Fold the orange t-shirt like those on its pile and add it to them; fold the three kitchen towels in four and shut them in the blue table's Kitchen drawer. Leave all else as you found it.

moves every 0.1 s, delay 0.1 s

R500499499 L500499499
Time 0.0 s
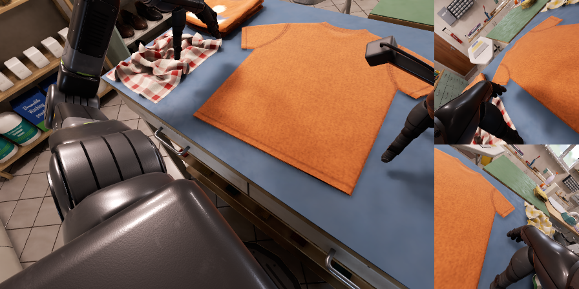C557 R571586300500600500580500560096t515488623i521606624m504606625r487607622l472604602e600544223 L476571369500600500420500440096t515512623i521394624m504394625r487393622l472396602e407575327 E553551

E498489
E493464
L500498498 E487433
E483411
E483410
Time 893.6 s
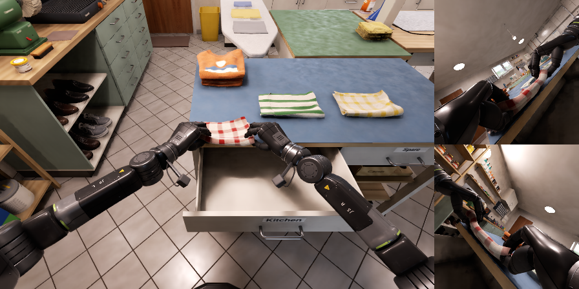C548 R526623368455568557458427554001t517540623i522556625m504556624r487551622l473554609e597617262 L489623368545568558458573446004t517461623i521441626m504443624r488445622l472444609e396602279 E500546

R501481502493501494500i499489496r500499500e480510507 L499480502493500506500e486453528
R501478503493500494500t500512495m500496499e480506511 L499478503493500506500l500501500e490452526
R501478503494501494500e483503513 L499478503493500506500m500502500
R502483501t500513495e489501510 L498484502
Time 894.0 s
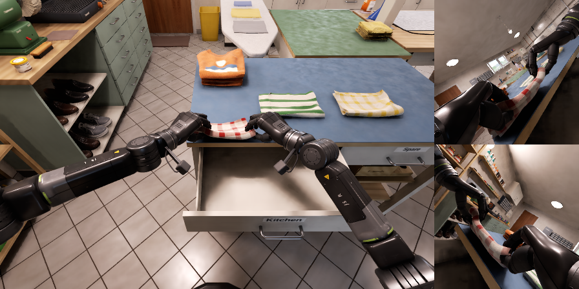C548 R526616369460576551453435560001t517540623i522556626m504556625r487550622l473553609e589620265 L490616369540576551453565440004t517461623i521441626m504443624r488445622l472445609e393585288 E500546

R501493500498500498500l499499500 Li500512497r500502499
R501498499 L498498498499500501500t500488496i500512496
R501498499500500500500i498488496l500499500
Li499513496m501503499r500502500l500501500
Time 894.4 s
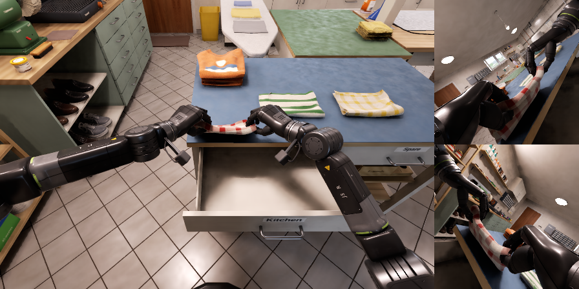C548 R526613369462579549452438562000t517540623i522556626m504555625r487550622l472552609e588620267 L489613369538578549452562438004t518461623i522441626m504443624r488446622l472445609e392581290 E500546

Rr500499500 L499499500t499487496
Rm501497499
Lt499487495i498514495m500503499r500502499l501501500
Lt499486495r500503499
Ll500501500
Ll500501500
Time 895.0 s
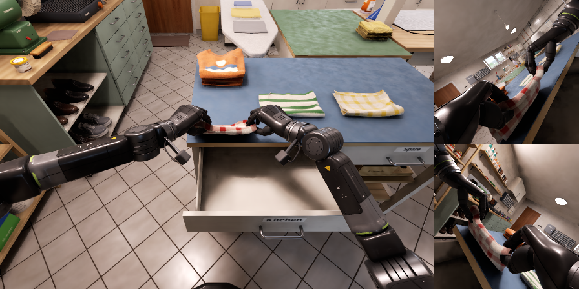C548 R527613369462579549452438562000t517540623i521556626m505555625r487549622l473552609e588620266 L489613369538579548451562438003t518461624i521441627m504445625r487448622l472448609e392581290 E500546

Li499515495m500503499
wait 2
Ll500501500
hold
R501498499 L499498499
R501489500499500499500e496499505 L499489499499499501500
R501478500498500498500e490498512 L500478500497499502500
R502469500497499497500e485497517 L501470500496499503500
R503471499496499496500e485496518 L502471500496500504500
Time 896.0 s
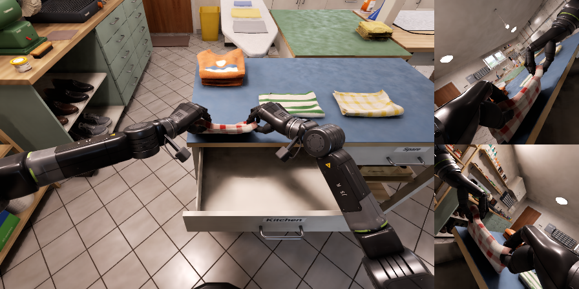C548 R527609369463580547451440564000t517540623i521556626m505555625r487549622l473552609e585620270 L490609369537580547451560436003t518461624i521441627m504445625r487448622l472448609e392574293 E500546

R504472499496499496500e484495518 L503473499496500504500t499485494
R505475498496500496500e485495517 L504475498496500504500
R508477493496500496500e487496514 L506476492495500504500
R510478485495500495500e490497511 L509477485495500504500m500503498
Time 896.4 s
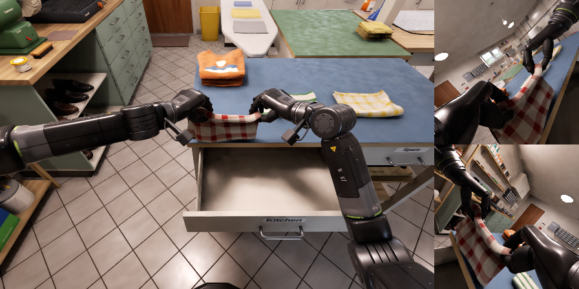C548 R528599368466584542448446567000t517540623i521556626m505555625r487549622l473552609e579618276 L491600369533584542448554433003t518461623i520441627m504445625r487448622l472448609e393562296 E500546

R511481476495500495500t500514495e489499507 L511480477494500505500
R512483470494500495500e486502503 L512485470494499506500
R512491468494500495500e485505499 L511491468494499506500
R511497469495499495500m500496498l500499500e493505496 L510498469495500505500
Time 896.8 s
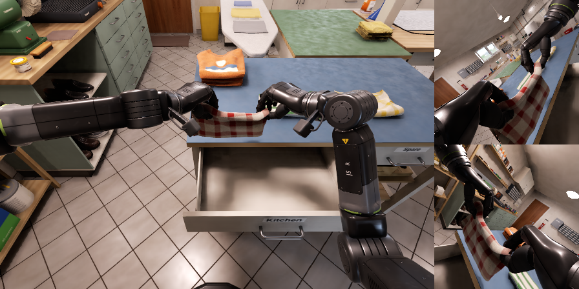C548 R532593359472589536446454570000t517541623i521557626m505555625r487549622l473552609e574619277 L495593360528589536446546430003t518460623i520441627m504445624r487448622l472448609e395554298 E500546

R509503470495499495500i499487495 L508503470495500504500
R509505470495499495500 L508506470495500504500
R508507471495500496500 L507507470495500504500
R507509471496500496500 L506509471495500504500
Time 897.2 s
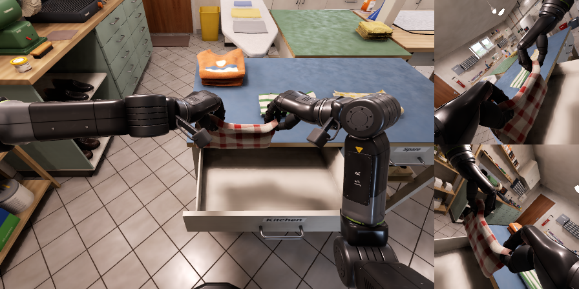C548 R536594348477593530443462573000t517540623i521557626m504555625r487549622l473551609e575621273 L499595348523592530443538427003t518460623i520441627m504445624r487448622l472448609e397553299 E500546

R506511473495499496500 L505510473495500504500
R505511474495499496500 L504511475495500504500
R503511477495499496500 L502512477495500505500e507497504
R502513479495500495500 L501513478495500505500e507497504
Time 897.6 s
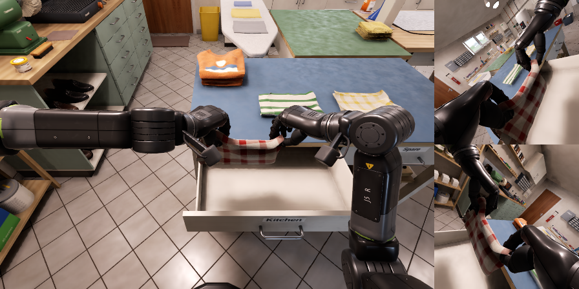C548 R538599338480595524442469575000t517540623i521557626m504554625r487549622l473551609e578624267 L501599338519595524442531425003t518460623i520441627m504445624r487448622l472448609e399553301 E500546

R501514481495499494500 L501514481494500505500t499486495
R501516481494499495500 L500517482494500505500
R500518483494499495500e500505488 L500518483494500505500
R500520484494500495500e499506487 L499519484494500505500
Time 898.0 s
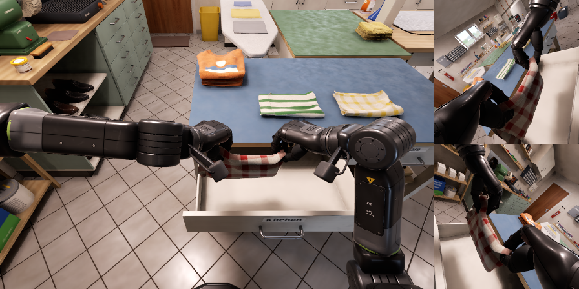C548 R539605330486598517440478577000t517540623i521557626m504554625r487549622l473551609e579625263 L502605331514598517440522423003t518460624i520441627m504445624r487448622l472448609e402554303 E500546

R499521485495500495500e499506487 L499521485494500505500i500515495r500502500
R498521487495499495500e502505487 L498522487494500505500
R498516491496499496500 L498516490496500504500
L498507496
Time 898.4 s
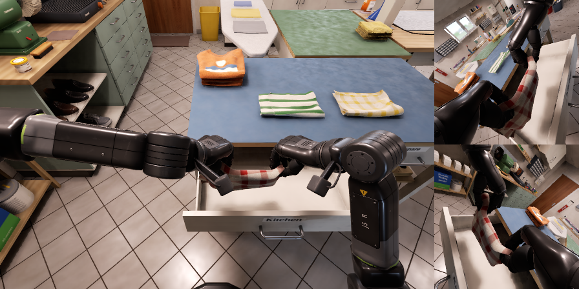C548 R538613325492599510439488578000t517540623i521557626m504554625r487549622l473551609e578627258 L502613325508599509439512422003t519461624i522441627m504445624r487449623l472448609e404556304 E500546

L498502498
hold
hold
hold
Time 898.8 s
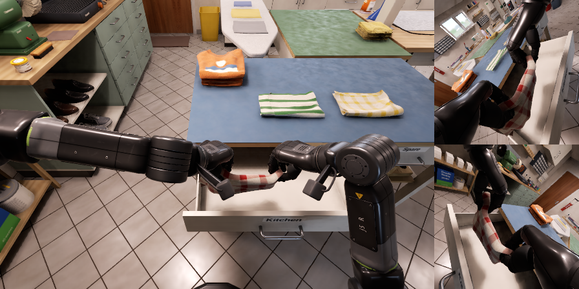C548 R538614324493599508439489579000t518540623i521557626m504554625r487549622l473551609e578628258 L501614325507599509439511422003t519461624i522441627m504445624r487449623l472448609e404557304 E500546

hold
hold
hold
hold
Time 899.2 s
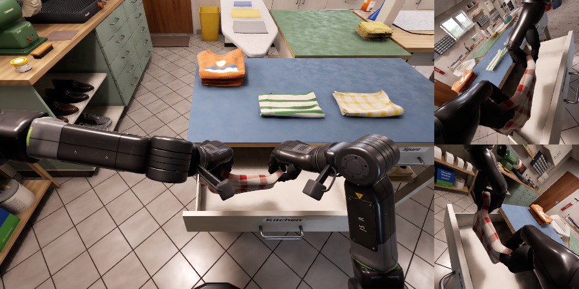C548 R538614324493599508439489579000t518540623i521557626m504554625r487549622l473551609e578628258 L501614325507599509439511422003t519461624i522441627m504445624r487449623l472448609e404557304 E500546

hold
hold
hold
hold
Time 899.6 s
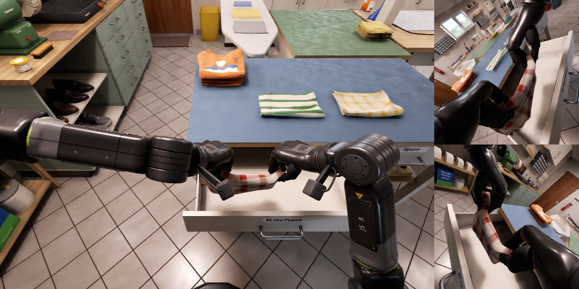C548 R538614324493599508439489579000t518540623i521557626m504554625r487549622l473551609e578628258 L501614325507599509439511422003t519461624i522441627m504445624r487449623l472448609e404557304 E500546

hold
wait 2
R501500499 L499500499
R503505498498499498500 L502505498498500503500
R505510496495499495500 L505511496495500505500
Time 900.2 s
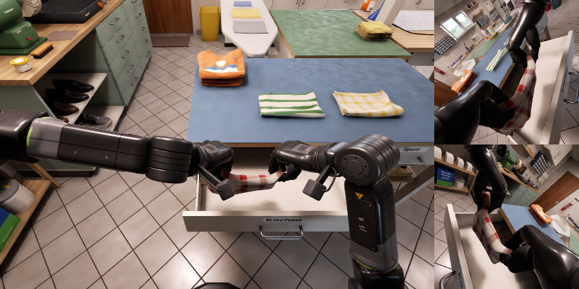C548 R539615324493599508439490579000t518540623i521557626m504554625r487549622l473551609e579628258 L502615324506599508439510422003t519461624i522441627m504445624r487449623l472448609e405557305 E500546

R506514495494498494500 L506515495493501506500
R506515495494498494500 L505516496493501506500
R505516496493498494500 L504516496493501506500
R503517496493499494500 L503517496493501506500e514500506
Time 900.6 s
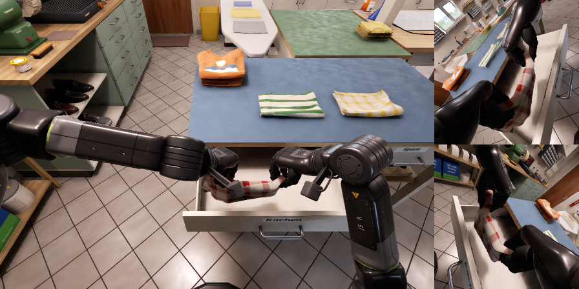C548 R541621322501600499437501578000t518540623i521557626m504554625r487549622l473551609e580627257 L504621323499600499438499422003t519461624i522441627m504445624r487449623l472448609e411558307 E500546

R502518497495499495500 L501519496495501505500e510503504
R501520497496498496500 L500520497496501504500e508506503
R500520497497498497500 L499521497497501503500e506509502
R500520498497498497500 L498520498497501503500
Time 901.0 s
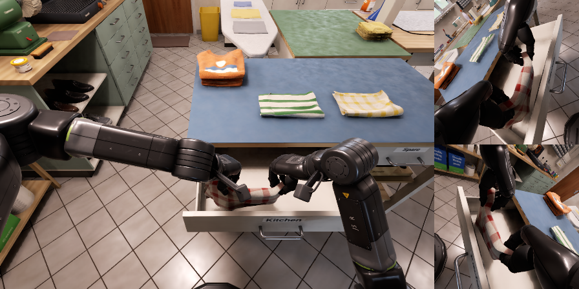C548 R541628321506600492437510577000t518540623i521557626m504554625r487549622l473551609e581628255 L505628321494600493437491423003t519461624i522441627m504445624r487449623l472448609e415560309 E500546

R500518504 L498519503
R501517511 L498516511
R501515521 L498515521
R501512526 L498513526
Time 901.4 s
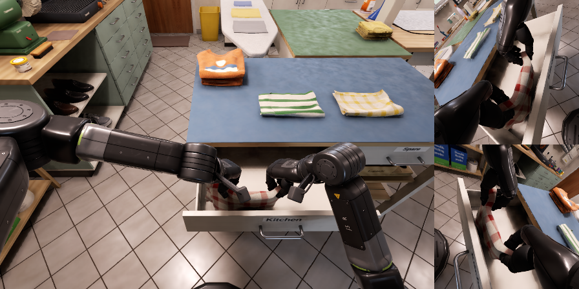C548 R542635325507599490436512576000t518541623i521557626m504554625r487549622l473551609e581628255 L505635325493599491437489424003t519460624i522441627m504445624r487449623l472448609e416563309 E500546

R500507520 L498509520
R500503509
L498500501
hold
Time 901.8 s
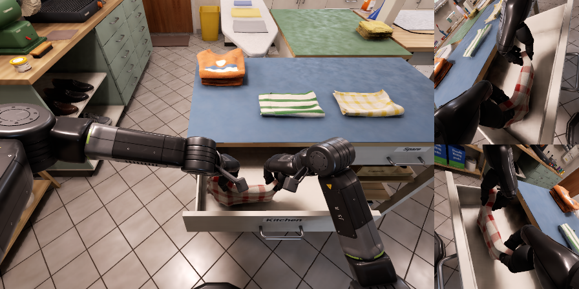C548 R542637330507599490436512576000t518541623i521557626m504554625r487549622l473551609e580627257 L505637330493599491437488424003t519461624i522441627m504445624r487449623l472448609e417564309 E500546

hold
hold
hold
hold
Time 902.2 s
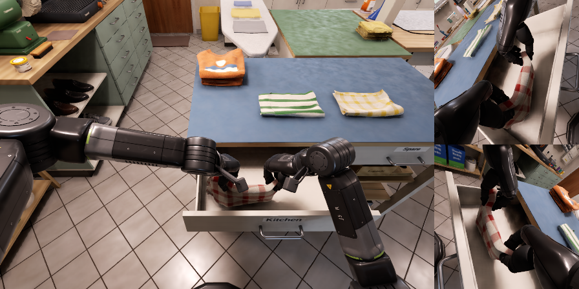C548 R542637330507599491436512576000t518541623i521557626m504554625r487549622l473551609e580627257 L505637330493599491437489423003t519461624i522441627m504445624r487449623l472448609e417564309 E500546

hold
hold
hold
hold
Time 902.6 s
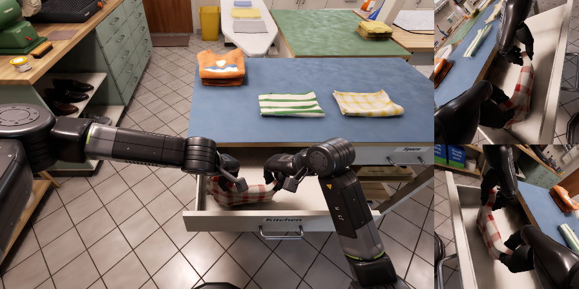C548 R542637330507599491436512576000t518541623i521557626m504554625r487549622l473551609e580627257 L505637330493599491437489423003t519461624i522441627m504445624r487449623l472448609e417564309 E500546

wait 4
R501497499501499500500 L498497499
R501484499503500502500 L498485499503499499500
R501471498506501504500 L497472498505498496500e491485498
R501467498507502505500 L497468498507498495500e486487496
R501474498508502505500 L496473499508498494500e487492495
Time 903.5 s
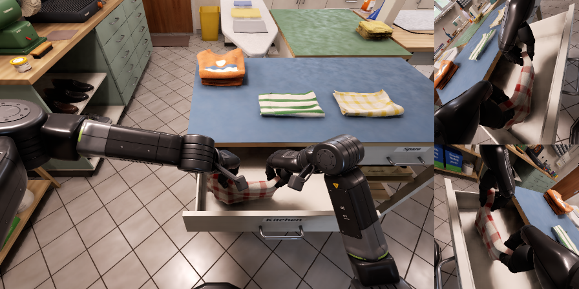C548 R542629330503600496437504578000t518541623i521557626m504554625r487549622l473551609e580627258 L505629330497600496438495422002t519461624i522441627m504445624r487449623l472448609e414560308 E500546

R501483503509501507500 L497483503509498493500
R501490509511500509500 L496490509511499492500
R501494517512500509500 L497495516512500491500
R501496522513500509500 L497496522513500491500
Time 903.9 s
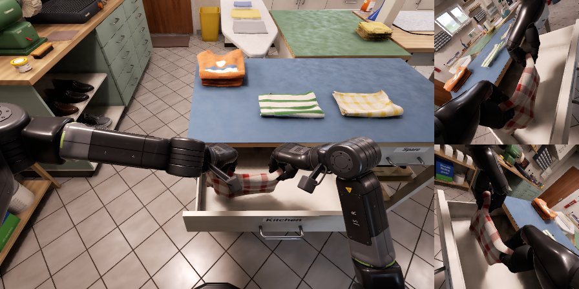C548 R542625334492599509439488578000t518541623i521557626m504554625r487549622l473551609e579628255 L505625334508599510439513422002t519460624i522441627m504445624r487449623l472448609e408563306 E500546

R501497525513499510500 L497498525512500491500
R501498524513499510500 L497499524512500491500
R501501522512500509500 L497501522511500491500
R501503520511500508500 L497502520511500492500
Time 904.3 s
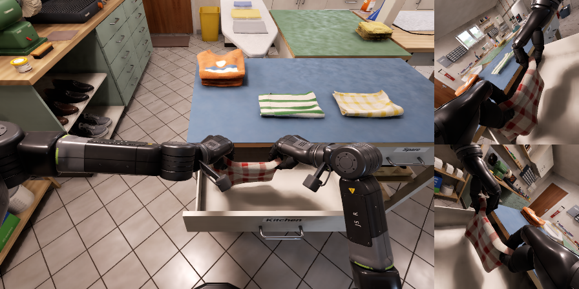C548 R542624343480595525442468575000t518541623i521557626m504554625r487549622l473551609e577630252 L505624344519595525442532425002t519460624i522441627m504445624r487449623l472448609e404570302 E500546

R500505518510500507500 L497505518510500493500
R500507517510500507500 L498508517510500493500e495522491
R501510513510500507500 L498511513509500493500
R501512510509500506500 L498512509509500493500
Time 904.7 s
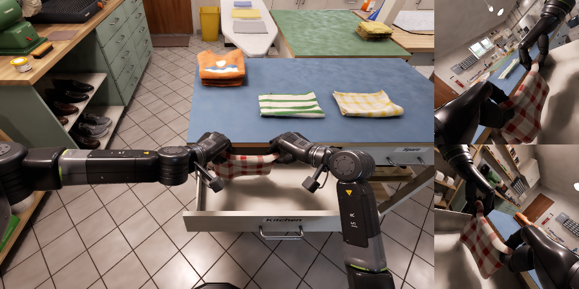C548 R542627350471589536446454570000t518541623i521557626m504554624r487549622l473551609e574631250 L505627351528589536445546430002t519460624i522441627m504445624r487449623l472448609e402578299 E500546

R500514505506500504500 L498514505
R500516502503500502500 L499517502
R500519500 L499520501501500499500
R500521500 L499521500
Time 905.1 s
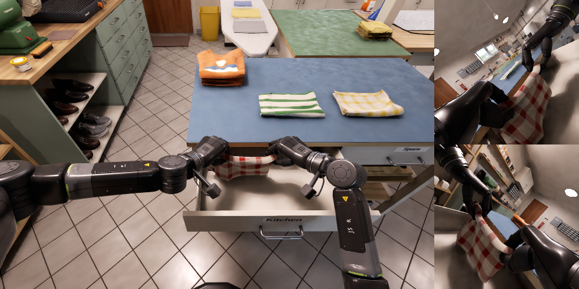C548 R542633352468586541447448567000t518541623i521557626m504554624r487549622l473551609e572632246 L505633353531586541447551432002t519460624i522441627m504445624r487449623l472448609e402587295 E500546

R500515499 L499515499
R500506499
hold
hold
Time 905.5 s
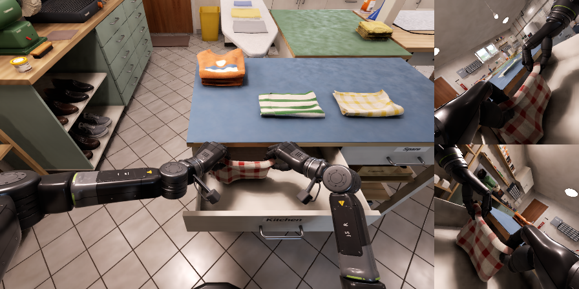C548 R542637352468586541447448567000t518541623i521557626m504554624r487549622l473551609e572633245 L504637353532586541448552432002t519460624i522441627m504445624r487449623l472448609e403590294 E500546

hold
hold
hold
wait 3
R500496505501500501500 L500496505501500499500
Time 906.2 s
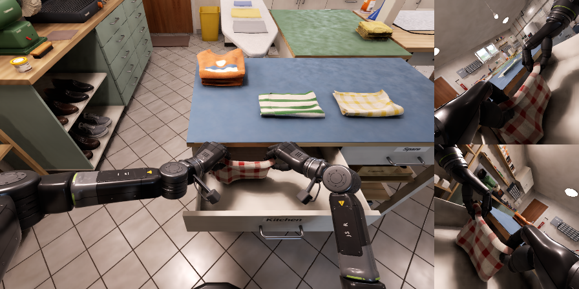C548 R542637352468586541447448567000t518541623i521557626m504554624r487549622l473551609e572633245 L505637353532586541448552432002t519460624i522441627m504445624r487449623l472448609e403590294 E500546

R500493509502500502500 L500493509503500498500
R501490513503500502500 L499491513503500498500
R501491511503499502500 L499492512503500498500e501498501
R501494508 L500493508
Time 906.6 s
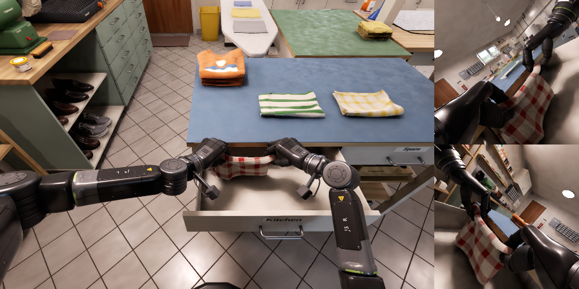C548 R542635357466583543449445566000t518541623i521557626m504554624r487549622l473551609e572632249 L505635357534583544449555434002t519460624i522441627m504445624r487449623l472448609e403590294 E500546

R500497502 L500497502
R500502496500500499500 L499501497499500501500
R499504493498500498500 L499505493498500501500
R499507491497500498500 L499506491498500502500
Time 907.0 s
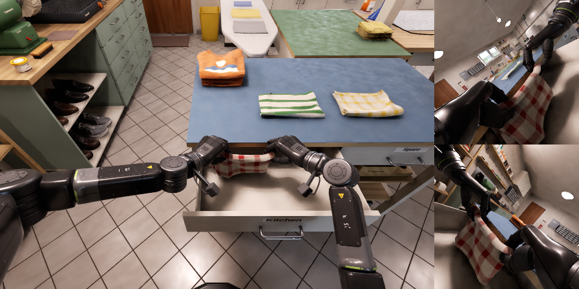C548 R542635357466584543448445566000t518541623i521557626m504554624r487549622l473551609e572632249 L505636357534584543449555434002t519460624i522441627m504445624r487449623l472448609e403589294 E500546

R500507490497500498500 L500507490497500502500
R500507489496500497500 L500506489496500503500
R500507488495500495500 L500507488495500504500
R499507487494500495500 L500507487494500505500
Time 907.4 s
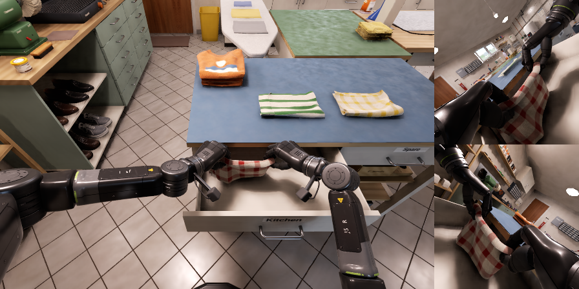C548 R542639353470587538446451569000t518541623i521557626m504554624r487549622l473551609e572632246 L505639353530587539447549431002t519460624i522441627m504445624r487449623l472448609e404589295 E500546

R499508486494500495500 L500508486494500505500
R499507485494500495500 L500507485494500505500
R499507485494500496500 L500507485494500505500e503491506
R499504489496500497500 L499504490e502492505
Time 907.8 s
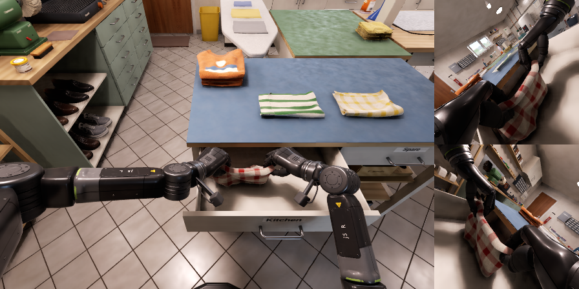C548 R542642347476592531443460572000t518541623i521557626m504554624r487549622l473551609e573633244 L505642347524592531444540427002t519460624i522442627m504445624r487449623l472448609e405586297 E500546

L499501495e501495503
Le500499501
hold
hold
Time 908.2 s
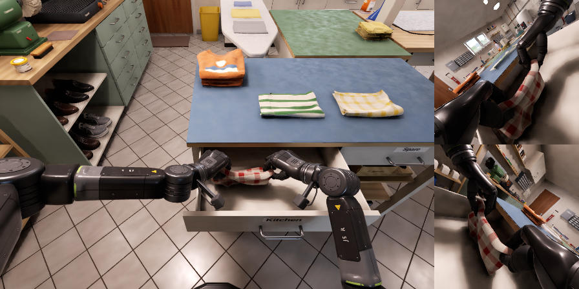C548 R542643346477593530443462573000t518541623i521557626m504554624r487549622l473551609e573633243 L504643346523592530443538427002t519460624i522442627m504445624r487449623l472448609e405585298 E500546

hold
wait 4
R500500494498500498500 L500500494497500502500
R500502488496500496500 L500502488495500504500
R500503484494500495500 L500503484494500505500
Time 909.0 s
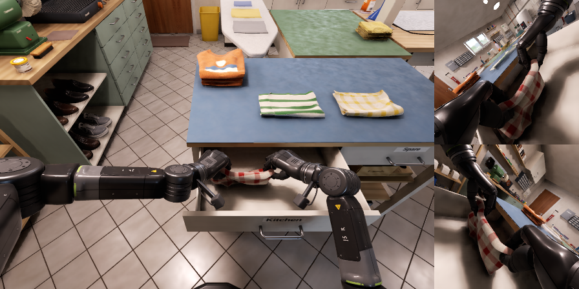C548 R542643344478593528442464574000t518541623i521557626m504554624r487549622l473551609e573633242 L504643345522593528443536426002t519460624i522442627m504445624r487449623l472448609e405583298 E500546

R499504484494500495500 L499505484494500505500
R499506485494500495500 L499506485494500505500
R499508485494500495500 L499507486494500505500
R500509485493500495500 L499509485493500505500
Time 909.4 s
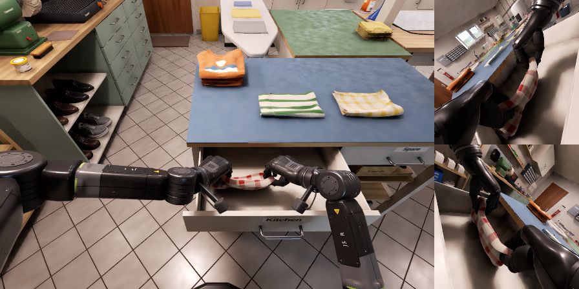C548 R542645339484597521441474576000t518541623i521557626m504554624r487549622l473551609e573633240 L504646339516597521441526424002t519460624i522441627m504445624r487449623l472448609e407582300 E500546

R500511484493500495500 L499511484493500506500
R500513486493499494500 L499513486493500506500
R500514488493499494500e504499499 L499514489493500506500
R500514493494500495500e504499501 L499514494494500504500
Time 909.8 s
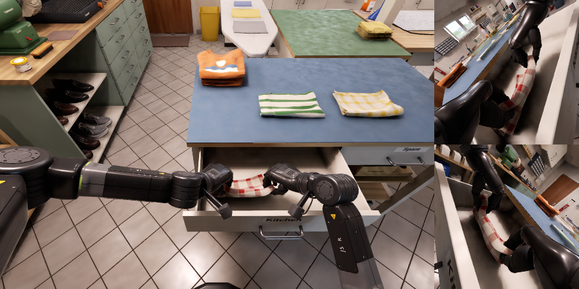C548 R541650333491599512439485578000t518541623i521557626m504554624r487549622l473551609e574633239 L504650333509599512439515422002t519460624i522441627m504445624r487449623l472448609e410581302 E500546

R501514497496500497500e502499500 L499514497496500503500
R501515500497500498500 L498514500498500502500
R501514500498500498500 L498513501498500502500
R501509500 L498509501
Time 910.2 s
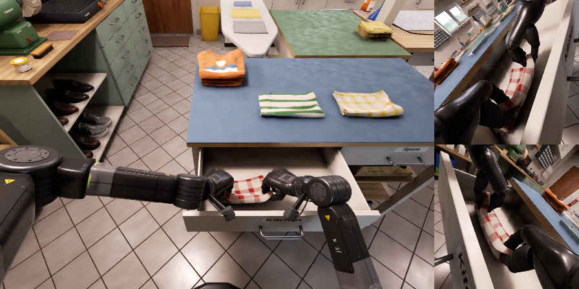C548 R541656331494600506438491578000t518541623i521557626m504554624r487549622l473551609e573633239 L504656332505600507439509421002t519460624i522441627m504445624r487449623l472448609e412583302 E500546

L498504500
R501500500
hold
hold
R501499499t499512495i499488496m500498499r500501500l499501500 L498500499t498487495i499513495m500502499r500500499l500499500
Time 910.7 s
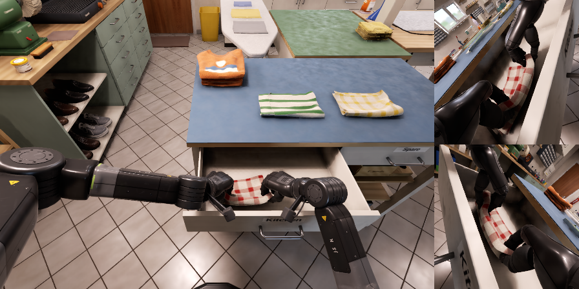C548 R541657331495600506439492579000t518541623i521557626m504554624r487549622l473551609e573633239 L504658332505600506439507421002t519460624i522441627m504445624r487449623l472448609e413583302 E500546

R502499498t498505498i500493498m500501500r500504500l499505500 Lt497494498i499508497m501500500r500497499l500496500
R502499497t497493501i500504499m500508501r500513500l499511501 L498500498t496507500i499497498m500493501r500487501l500490500
R501500497t497484501i500514500m500515501r500517500l500519500 L498500498t496515501i499489499m500487501r500484500l499483500e500498501
R500499498t497482501i500514499r500513500 Lt496517501i499488499m500486501r501487500l500485500
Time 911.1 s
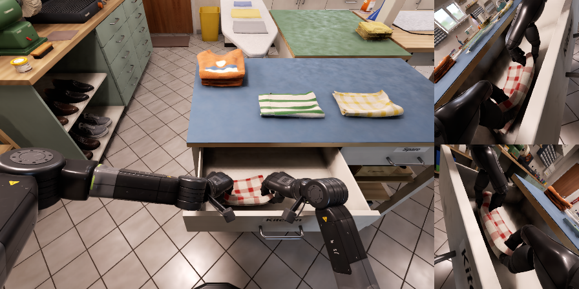C548 R542658331496600506439493579012t516535624i521561626m504561625r487561622l472562610e574633238 L503658331504600506439507421013t516466624i521438625m504438625r487438623l472438609e412583302 E500546

Rt499496500i500501499m499500500r500501500l501502499 Lt498505500i500498500m500499500r501499499l500496500
Rt500499500i500499499m499500500r500502500l500501500 L500498499t500503500i500499500m500499500r500498499l501497500
R500498500t500496500i500503500m500505500r500507500l500506500 L500497499t500504500i500497500m500496500r500494499l501494500
R500494499499500499500 L500493499
